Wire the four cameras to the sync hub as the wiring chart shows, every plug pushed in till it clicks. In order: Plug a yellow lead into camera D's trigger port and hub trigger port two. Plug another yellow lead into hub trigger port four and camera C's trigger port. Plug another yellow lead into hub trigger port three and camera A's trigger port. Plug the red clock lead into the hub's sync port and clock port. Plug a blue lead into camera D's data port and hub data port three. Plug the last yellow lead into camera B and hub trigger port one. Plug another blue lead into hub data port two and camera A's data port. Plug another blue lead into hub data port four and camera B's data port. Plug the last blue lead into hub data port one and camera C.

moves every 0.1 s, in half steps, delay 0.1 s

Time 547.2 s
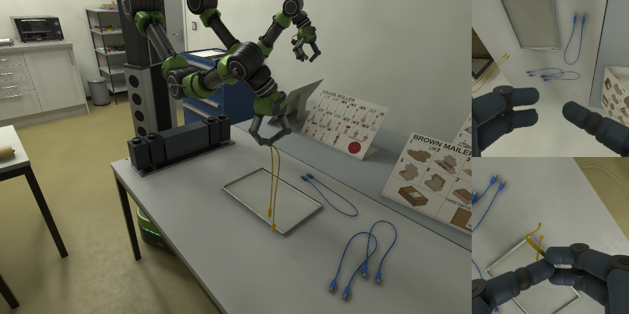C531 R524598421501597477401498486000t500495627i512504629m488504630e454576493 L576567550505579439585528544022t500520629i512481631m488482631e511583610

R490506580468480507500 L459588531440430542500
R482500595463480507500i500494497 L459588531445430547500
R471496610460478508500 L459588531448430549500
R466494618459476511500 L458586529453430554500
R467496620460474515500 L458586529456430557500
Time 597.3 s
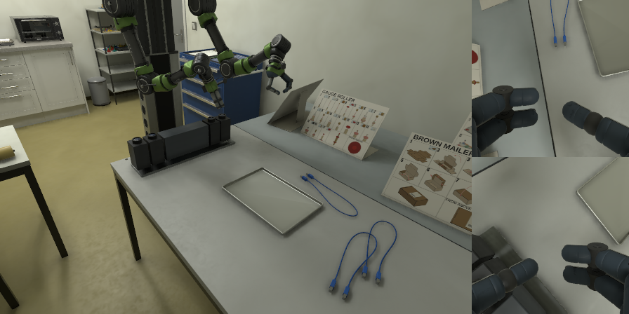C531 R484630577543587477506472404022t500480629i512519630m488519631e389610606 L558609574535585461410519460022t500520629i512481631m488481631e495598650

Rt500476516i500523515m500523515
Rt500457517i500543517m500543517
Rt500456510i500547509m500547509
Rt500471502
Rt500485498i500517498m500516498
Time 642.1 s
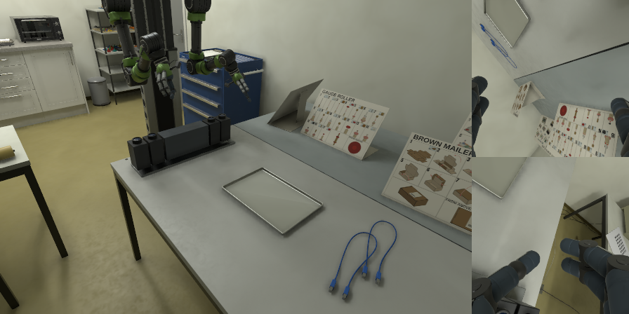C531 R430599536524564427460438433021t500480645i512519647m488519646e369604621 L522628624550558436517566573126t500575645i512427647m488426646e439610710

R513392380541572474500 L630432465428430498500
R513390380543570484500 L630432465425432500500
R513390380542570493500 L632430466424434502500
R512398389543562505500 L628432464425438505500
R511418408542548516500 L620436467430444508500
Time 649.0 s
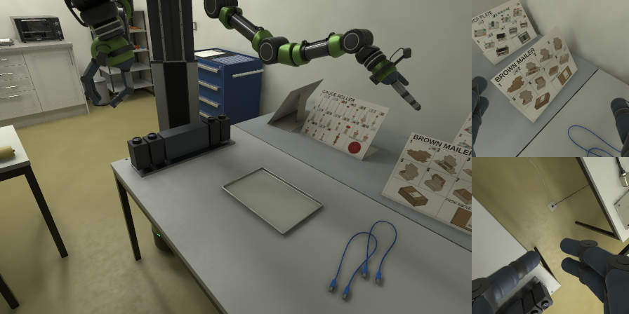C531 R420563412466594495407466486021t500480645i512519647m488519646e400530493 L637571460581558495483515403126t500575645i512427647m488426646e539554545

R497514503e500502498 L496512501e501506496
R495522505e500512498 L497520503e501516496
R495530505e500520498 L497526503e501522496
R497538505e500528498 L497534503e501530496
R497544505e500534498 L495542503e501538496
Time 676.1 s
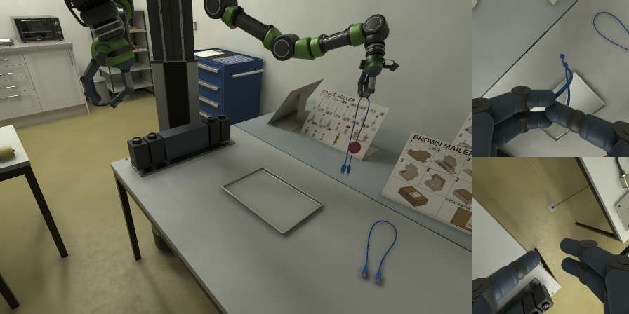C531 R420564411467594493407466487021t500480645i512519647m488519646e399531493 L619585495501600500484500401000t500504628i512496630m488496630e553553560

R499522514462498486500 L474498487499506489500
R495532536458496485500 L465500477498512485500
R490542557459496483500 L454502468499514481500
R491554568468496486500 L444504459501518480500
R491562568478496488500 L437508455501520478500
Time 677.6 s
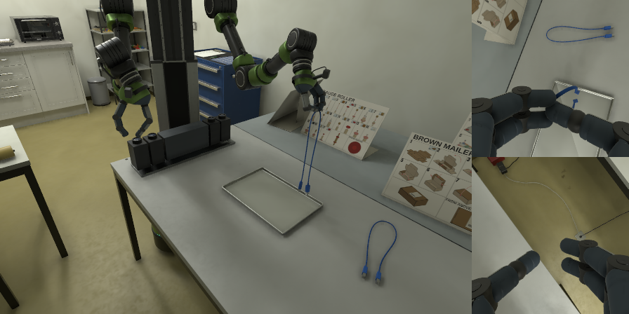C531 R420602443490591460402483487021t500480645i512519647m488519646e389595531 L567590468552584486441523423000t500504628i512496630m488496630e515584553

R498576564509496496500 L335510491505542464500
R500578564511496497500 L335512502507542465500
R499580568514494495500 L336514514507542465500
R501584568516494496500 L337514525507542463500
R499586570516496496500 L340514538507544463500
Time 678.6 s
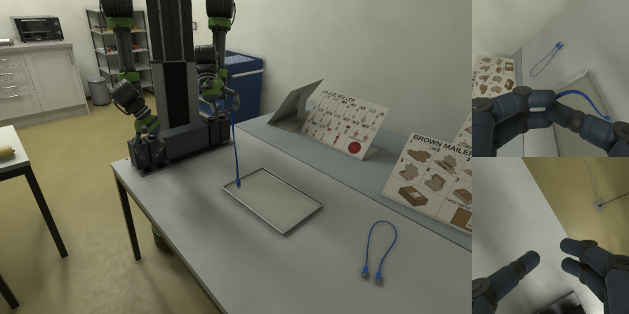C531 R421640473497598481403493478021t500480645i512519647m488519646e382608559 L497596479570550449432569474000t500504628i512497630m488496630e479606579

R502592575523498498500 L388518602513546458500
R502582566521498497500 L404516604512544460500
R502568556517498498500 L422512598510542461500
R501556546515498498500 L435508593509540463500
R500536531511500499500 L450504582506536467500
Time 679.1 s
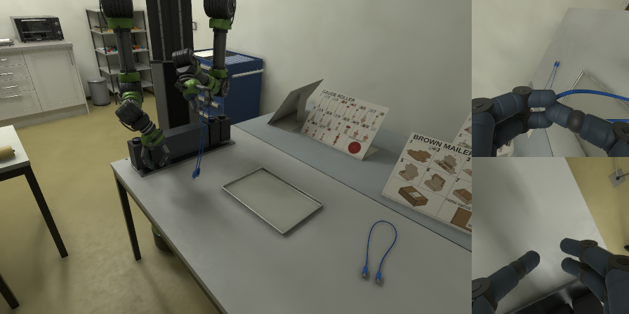C531 R421659488500600496403499475021t500480645i512519647m488519646e379610568 L473599500562534429453588501000t500504628i512497630m488496630e479611603

R500518516 L461498573505530472500
L471498565504528474500
L476498562504526474500
L481500559504524474500
L484500554504522476500
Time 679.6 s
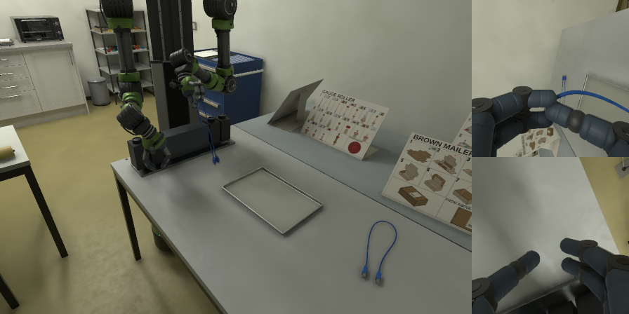C531 R421663491500600500403500476021t500480645i512519647m488519646e379610569 L465599515550525417476596514000t500504628i512497629m488496630e487611617

L489502545503518478500
L493502537502516482500
L496502524503510488500
hold
hold
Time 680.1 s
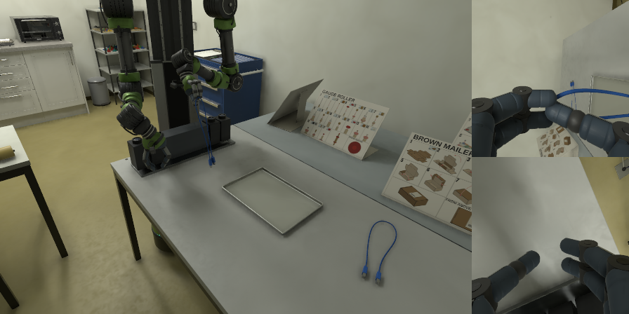C531 R421662491500600500403500476021t500480645i512519647m488519646e379610569 L463600523542521412491598518000t500504628i512497630m488496630e496609624

L500498502
hold
hold
hold
R502498500
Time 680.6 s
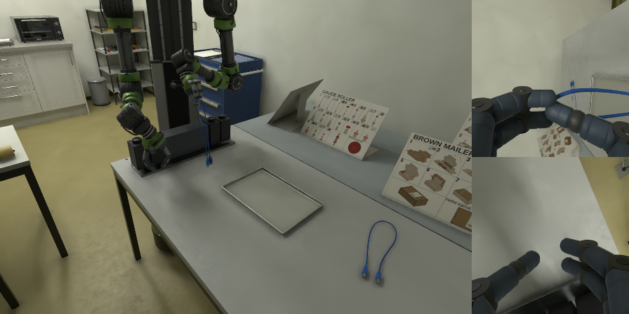C531 R421662491500600500403500476021t500480645i512519647m488519646e379610569 L463600523542521412491598519000t500504628i512497630m488496630e496609624

R502498499 L501502504
hold
R502500500
hold
hold
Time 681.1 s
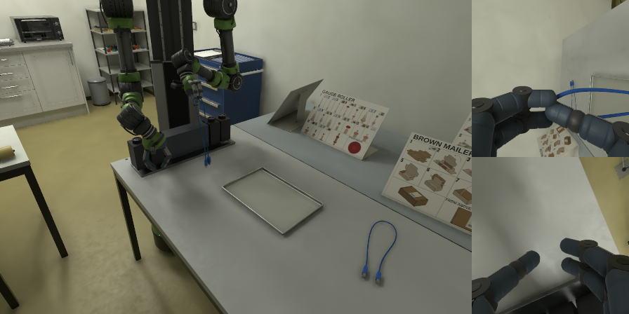C531 R422662491500600500403500476021t500480645i512519647m488519646e379610569 L463600523542521412491598519000t500504628i512497630m488496630e496609624

hold
hold
B498500505
B492501518
B483503535
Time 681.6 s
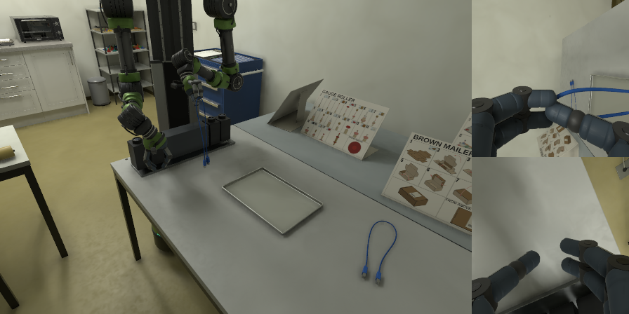C531 R423663491500600500403500474021t500480645i512519647m488519646e379610569 L464600524543521412491598519000t500504628i512497630m488496630e496609625

L500496508498500499500 B476504551
B471504561
B470504564
B472504559
B477503549
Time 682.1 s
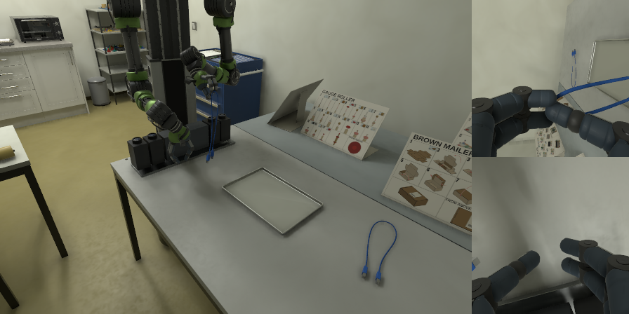C531 R446662508500600500410500456021t500480645i512519647m488519646e386610574 L479600549560520423488598516000t500504628i512497630m488496630e492609650

B485502533
B494501515
hold
hold
hold
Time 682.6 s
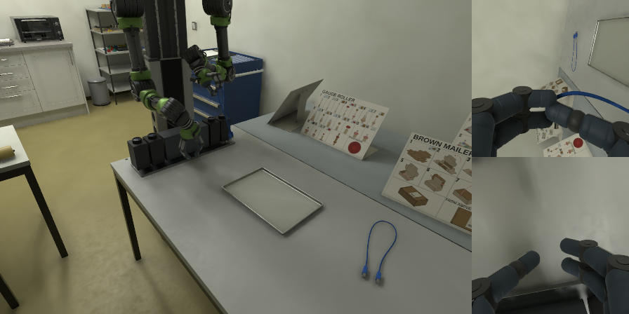C531 R454662515500600500414500449021t500480645i512519647m488519646e390610577 L484600559566520428486598515000t500504628i512497629m488496630e487609664

hold
hold
hold
hold
hold
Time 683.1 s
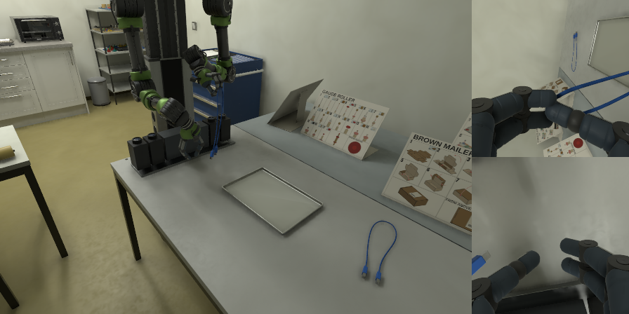C531 R454662515500600500414500449021t500480645i512519647m488519646e390610577 L484600558566520428486598515000t500504628i512497630m488496630e487609664

hold
L499502502502500501500
L498518503506500506500
R499500502 L500538504513500513500
L505566499524500522500
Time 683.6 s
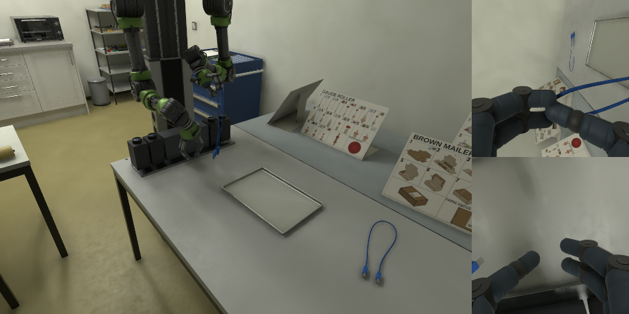C531 R454662515500600500414500449021t500480645i512519647m488519646e390610577 L484602558566523428484597517000t500504628i512497630m488496630e487609664

L514586488530500527500
R502500501 L532590466530500527500
R502502501 L550582444525500524500
L563572426523500521500
R500500500 L567566419521500520500
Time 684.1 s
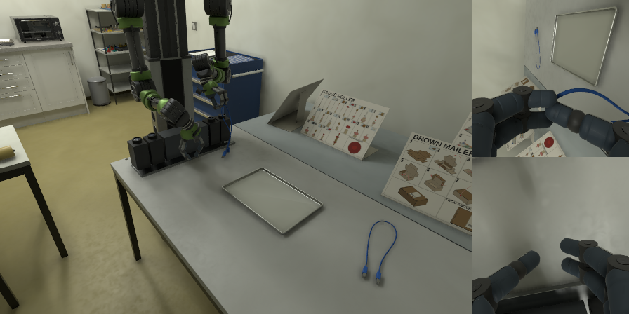C531 R454663515500600500414500449021t500480645i512519647m488519646e391610577 L490620551559548435467587536000t500504628i512497629m488496630e481610661

L568562417519502518500
L566560416519502518500
R501500505 L564564417519502518500
R505502508 L560568419520500521500
R510504511 L558574423522500522500
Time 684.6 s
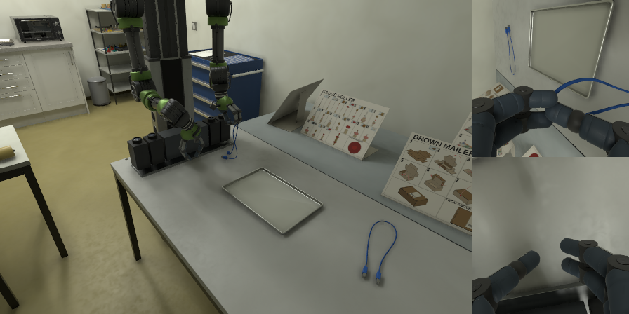C531 R454663515500600500414500449021t500480645i512519647m488519646e391610577 L505635532550566444456575549000t500504627i512498629m488496630e477611640

R514506515500498500500 L558578427522500525500
R518508520 L558584434525500524500
R522510525500496500500 L558590442528500524500
R530514532500496500500 L556592445527500521500
R537516539500496500500 L555594447525500517500
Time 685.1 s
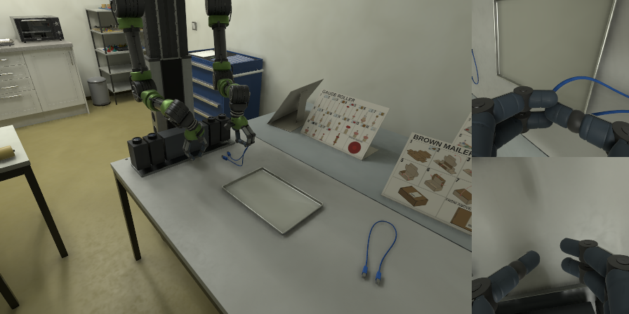C531 R458665518500600500415500447021t500480645i512519647m488519646e391610578 L518655517537583458444556561000t500504627i512498629m488496630e484606616

R543520549500494500500 L551596446516500512500
R546524556500494500500 L543596447
R543524556500494500500 L535590453497500501500
R539520551500494500500 L529580459491500495500
R531516542 L525564470487500490500
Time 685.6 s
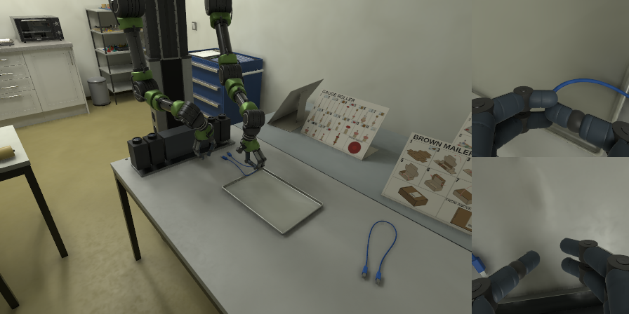C531 R468670529499600500417499444021t500480645i512519647m488519646e392610580 L528676505532588466440547565000t500504627i512498629m488496630e494592592

R522512534501496498500 L520548479487502487500
R513508522 L511528490t500499498i500499499m500501498
L505510496t500510501i500489501m500490500
L500500500498500499500t500516502i500483501m500483501
hold
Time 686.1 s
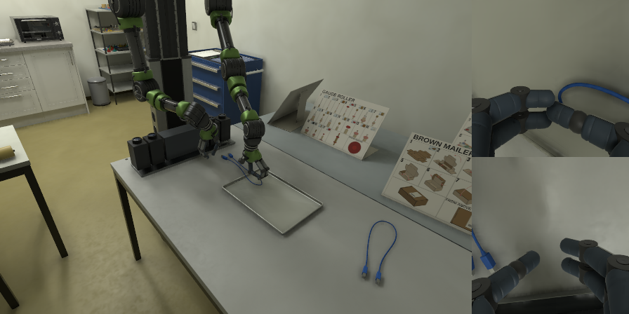C531 R472672534500600500419500442021t500480645i512519647m488519646e392610581 L532684501536584460444554563000t500508627i512493629m488493629e498584583

Lt500511501i500489501
hold
Lt500503500m500498500
hold
hold
L498494503
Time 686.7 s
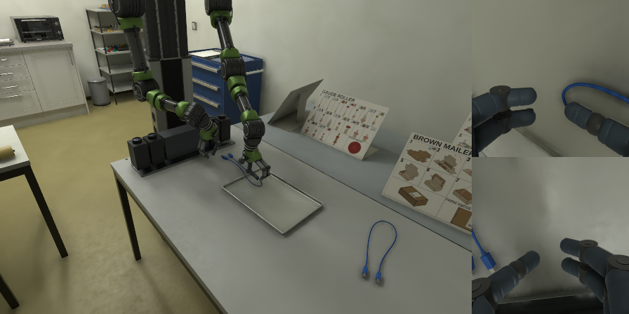C531 R472672534500600501419500442021t500480645i512519647m488519646e392610581 L532684500537584460444554562026t500522629i512479631m488479631e498584583

R499498502 L493480508
L487464513
L476442528
L473426542498498499500
L474428563490480506500
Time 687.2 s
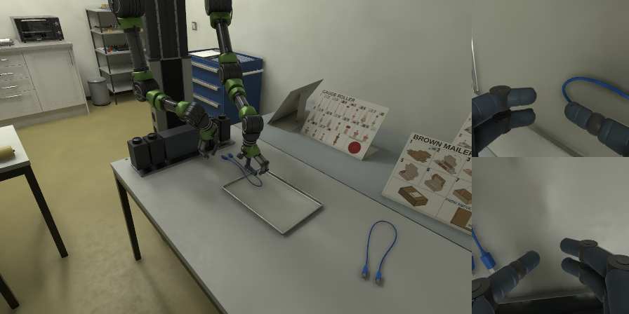C531 R472672534500600501419500442021t500480645i512519647m488519646e392610581 L529678503536584460444554562026t500522629i512479631m488479631e495591591

L481438586480456514500
L486450608477436523500
L489456619478424529500
L489464624485420533500
L489470624491420539500
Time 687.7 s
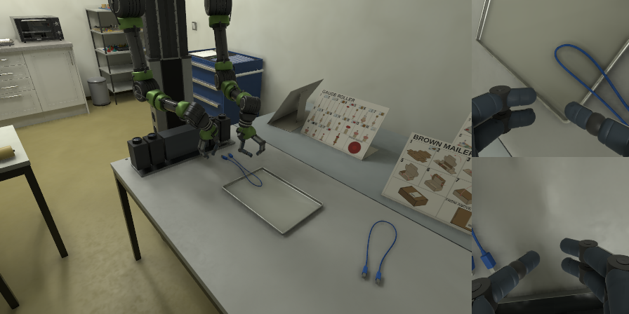C531 R472672534500600501419500442021t500480645i512519647m488519646e392610581 L526665524540584464419551528026t500522629i512479631m488479631e487606617

L490476622499420544500
L490482622505420547500
L490490618510422550500
L491496613512426549500
L493502598514434546500
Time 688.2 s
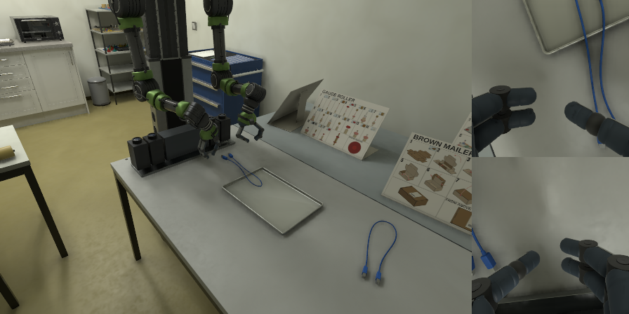C531 R472672534500600501419500442021t500480645i512519647m488519646e392610580 L523661551525596485406520473026t500522629i512479631m488479631e482611637

L493506582516444540500
L493506559512458531500
L494502541510470522500
L496500523506482513500
hold
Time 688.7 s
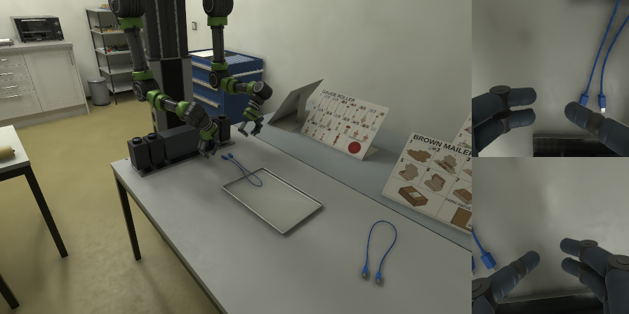C531 R472672534500600501419500442021t500480645i512519647m488519646e393610580 L521662566501600499419501442026t500522629i512479631m488479631e480611643

hold
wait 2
Lt500505505i500496504m500496504
Lt500519514i500482513m500482513
Lt500538517i500463517m500462517
Lt500544511i500458512m500458512
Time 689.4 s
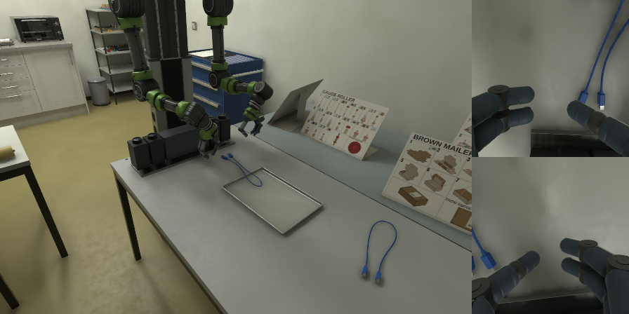C531 R472672534500600501419500442021t500480645i512519647m488519646e393610580 L521662567500600500420500440037t500528635i512474636m488474636e480611643

Lt500531504i500465503m500465503
hold
Lt500508498i500491498m500491498
Lt500505499
L498500503t500501500i500502500m500502500
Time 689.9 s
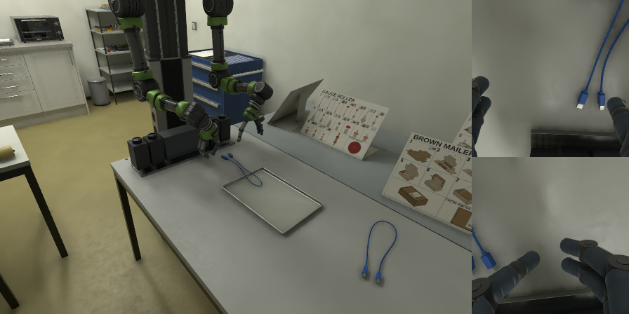C531 R472672534500600501419500442021t500480645i512519647m488519646e393610580 L521662567500600500420500440126t500572646i512428647m488427647e480611643

R506500513500496500500 L504502516498504499500t500489500i500512500m500511500
R516502528500492500500 L513508533498510499500i500512500m500512500
R533506550498488499500 L525514552500516500500t500490499i500511499m500510499
R548510568498482499500 L532520563500518500500t500490499i500511499m500510499
R558514582498478499500 L533520562500518500500t500489500i500512500m500511500
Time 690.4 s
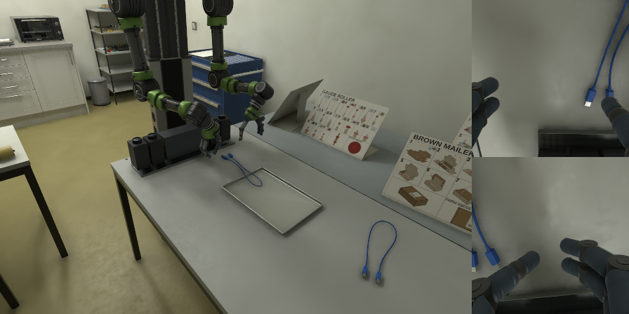C531 R475673538500600500421500439021t500480645i512519647m488519646e393610581 L523664571500600500417500444107t500563646i512439647m488439647e479611644

R563518586500476500500 L526518553500516500500t500488500i500513500m500512500
R558524582500478500500 L516512535t500488500i500513500m500512500
R549528569500480500500 L508506519500506500500t500488500i500513500m500512500
R534532548501484498500 Lt500488500i500512500m500512500
R518534529501488498500 Lt500488500i500512500m500512500
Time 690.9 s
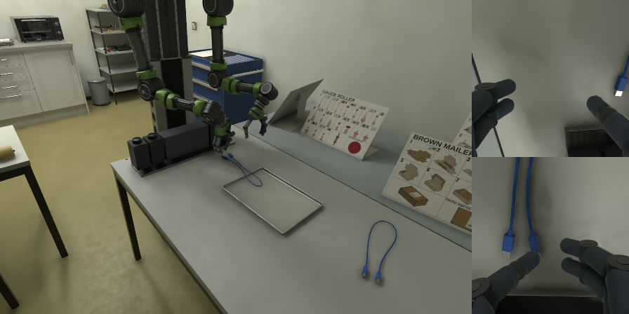C531 R488678556499600499432499427021t500480645i512519647m488519646e399609581 L529667581500600499412499453072t500546646i512458646m488456647e478611645

R507526511 Lt500488500i500512500m500512500
R500514504 Lt500488500i500512500m500512500
Lt500488500i500512500m500512500
Lt500488500i500510500m500512500
Lt500496499i500503500m500503500
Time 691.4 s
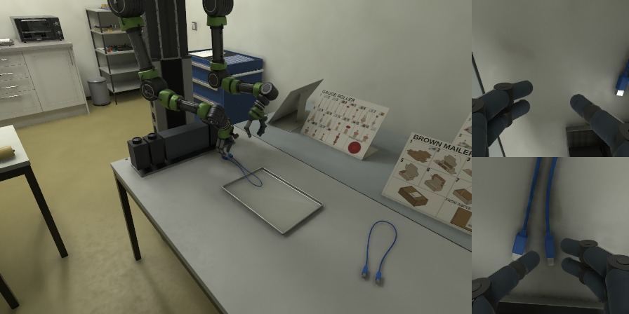C531 R490683559500600499436499423021t500480645i512519647m488519646e402609581 L529667581500600499412500453037t500528646i512475646m488473647e478611645

Lt500498500i500501500m500502500
Lt500497499i500502499m500502499
R498502499504500498500i500499500 Lt500499500i500501500m500502500
R496508495511500490500t500504499i500496499m500496499 Lt500496499i500503499m500503499
R493516491519500484500t500501500i500499500m500500501 Lt500499500i500500501m500501500
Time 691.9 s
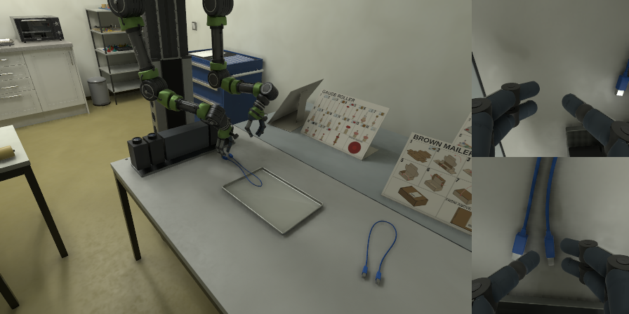C531 R490683559500600500436500423021t500480645i512519647m488519646e402609581 L529667581500600499412500453024t500521645i512480646m488479646e478611645

R490520489524500479500t500505499i500495499m500495499 Lt500497499i500502499m500502499
R490522489524500479500t500499501i500499500m500499500 Lt500500501i500500501m500500501
R490522489524500479500t500502499i500497499m500497499 Lt500497499i500503499m500502499
R491522492522502483500t500499501i500501501m500500501 Lt500492497i500506498m500506498
R494518494514502488500t500503499i500498499m500498499 Lt500501500i500500501m500501500
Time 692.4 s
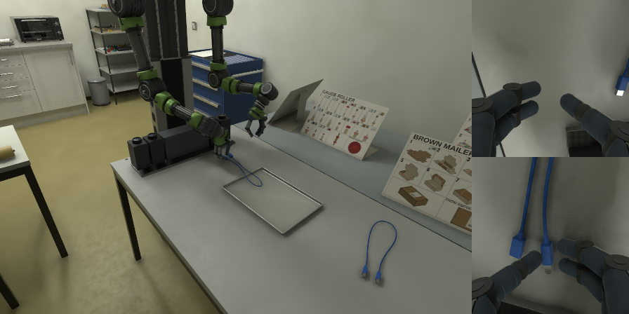C531 R489687557514598516438521425015t500483645i512515646m488515646e401609578 L529667581500600499412500453021t500519645i512481646m488481646e478611645

R498512499t500507497i500494498m500494498 Li500498501m500499501
R502504504t500500501i500501500m500501500 L497498501t500505502
R504502509t500498502
R506502510t500496503
R506504513t500496502i500502501
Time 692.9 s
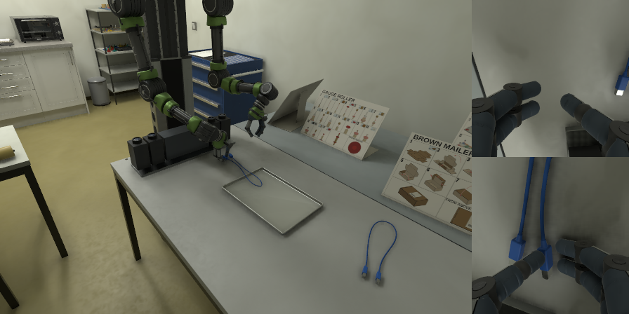C531 R489689557519595522438530427013t500485645i512515646m488515646e401608577 L529667581500600499412500453021t500520645i512482646m488482646e478611645

R507506511
R506506510499500502500
R504504509498500503500
R504502509494500506500t500501500
R504504509487500511500
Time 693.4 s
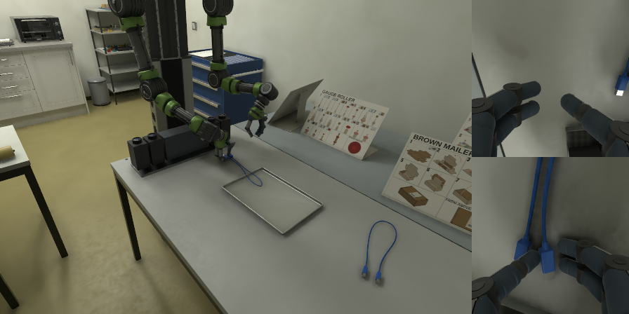C531 R491690559518596522438528427017t500481646i512515646m488516646e402608577 L529667581500600499412500453021t500520645i512481647m488482646e478611645

R504504509478500517500t500502499
R503504507474500520500
R501502505476500521500t500507500i500496501m500497501
R501502503482500515500t500505500
R499502502489500510500t500505500i500496501m500496501
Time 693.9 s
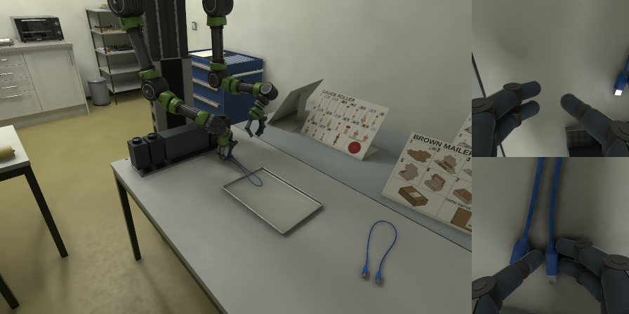C531 R492691560506600506436509424011t500485646i512513646m488514646e404608579 L529667581500600499412500453021t500520645i512481647m488482646e478611645

R499502502494500506500t500501500i500495500m500495500
Rt500506498i500496499m500497499
Rt500513494i500492496m500493496
Rt500519491i500488494m500488494
Rt500519491i500486494m500487494
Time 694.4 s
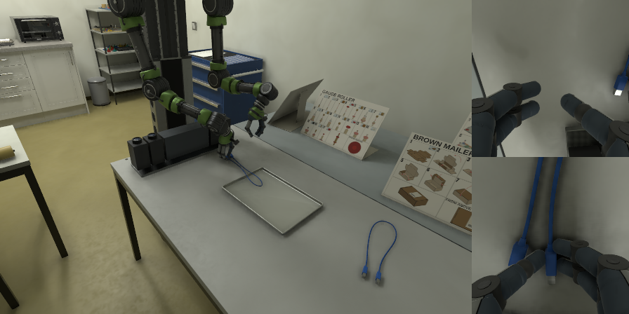C531 R492691560502600503436503423006t500488645i512511646m488512646e405608579 L529667581500600499412500453021t500520645i512481647m488482646e478611645

R497500501
Rt500517492
R494498499 L492500498
R487492495500498500500 L477504491
R477488484500494500500 L454510479
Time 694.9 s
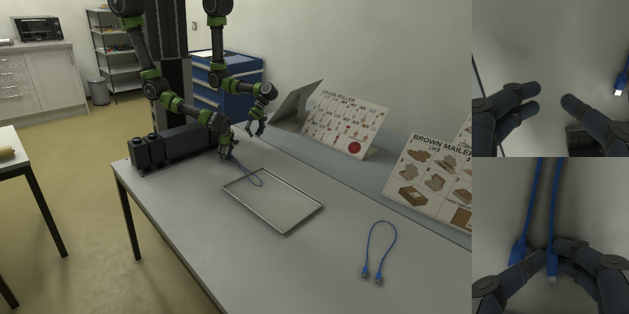C531 R491691560502600503436503423005t500489645i512511646m488512646e405608579 L528667581500600499412500453021t500520645i512481647m488482646e478611645

R465484470500490500500 L428518464501502498500
R451484454497488501500 L409526453
R437488437497486501500 L397534446500504500500
R430494430497484501500 L396538447499504502500
R429500432497482501500 L408542452499504502500
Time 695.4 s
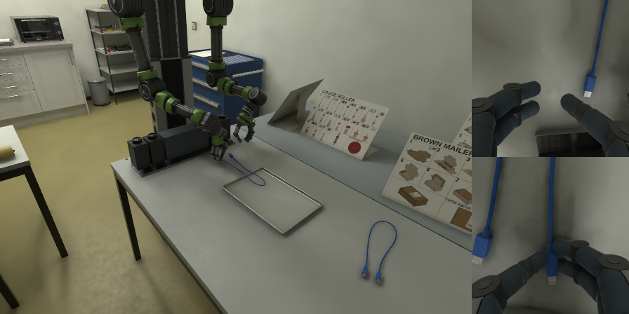C531 R482688551502600502442503418005t500489645i512511647m488512646e400609579 L511673572501600500411501455021t500520645i512481647m488482646e475611648

R438502440496484502500 L428542464
R448508450498486503500 L453542477
R458512461498490503500 L475536487
R470514473499492502500 L490524497
R481510482t500515493i500487495m500487495 L496510500500502500500
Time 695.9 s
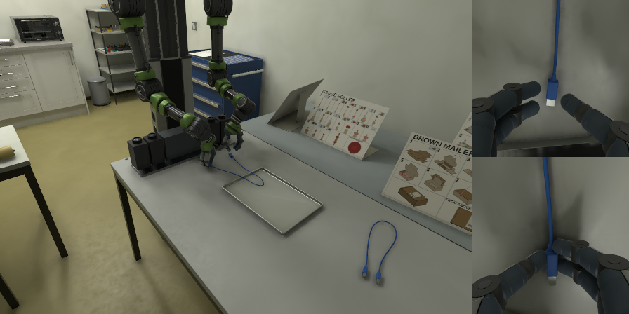C531 R470690539501600501451501413005t500489645i512511647m488512646e398609577 L499682565500600501410500456021t500520645i512481647m488482646e476611649

Rt500507496i500494497m500494497
Rt500496499i500503499m500502499
Rt500491501i500508500m500506500
R499500502t500491501i500508500m500507500
Rt500493501m500506501
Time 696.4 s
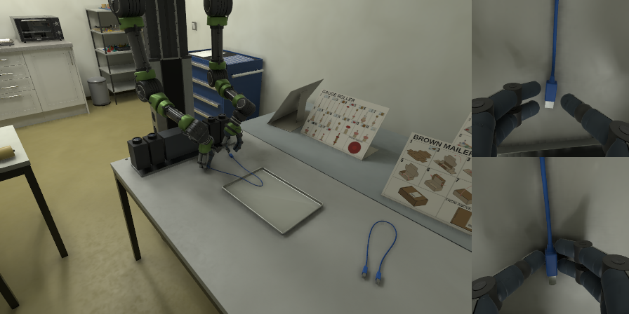C531 R468691537500600501452501412014t500484645i512515646m488515646e398609576 L499683565500600501410501457021t500520645i512481647m488482646e476611648

Rt500497500m500503500
Ri500501500
hold
Rm500499500
R499492502t500502500i500499500
R497478501t500506498i500496499m500496499
R497464501t500509497i500493498m500494498
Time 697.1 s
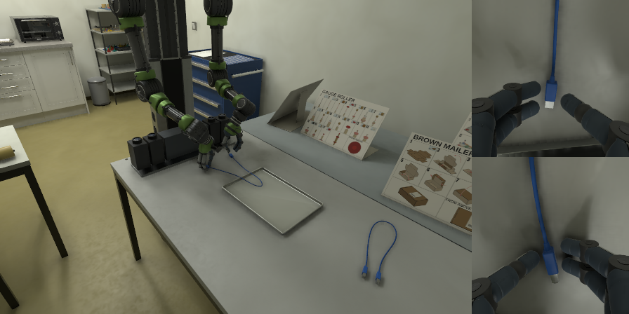C531 R468690537500600501452501412021t500480645i512519646m488519646e398609576 L499683565500600501410500457021t500520645i512481647m488482646e476611648

R499456502t500499501i500500501m500501501
R499458502
Ri500504501
hold
hold
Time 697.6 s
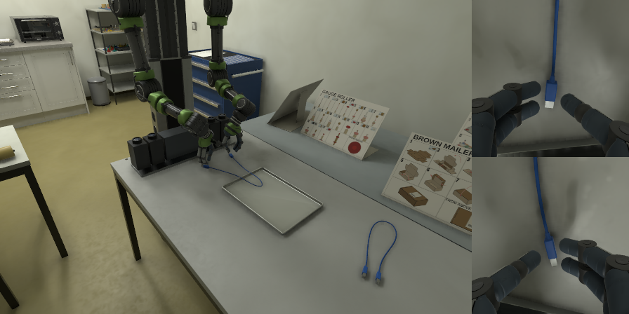C531 R468683537500600500452501412020t500481646i512518647m488519647e396610577 L499683565500600501410500457021t500520645i512481647m488482646e476611648

R500498500t500499500
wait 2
L499510502
L499522502497500501500
L499534502
L499538502
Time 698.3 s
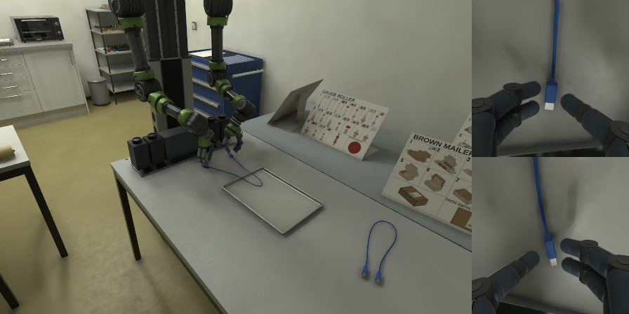C531 R468683537500600500452501412022t500480646i512519646m488519647e396610577 L499684565500600500410500457021t500520645i512481647m488482646e476611648

L500534500500502500500
L500526500
L500514500
hold
hold
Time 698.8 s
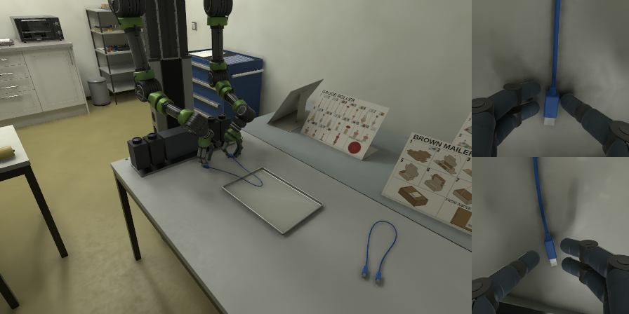C531 R468683537500600500452501412022t500480646i512519646m488519647e396609577 L499691565500600500410500457021t500520645i512481646m488482646e477611646

L497504501t500497500i500503500m500503500
Lt500496500i500504500m500504500
hold
L498504503t500496500i500504500m500504500
Lt500496500i500504500m500504500
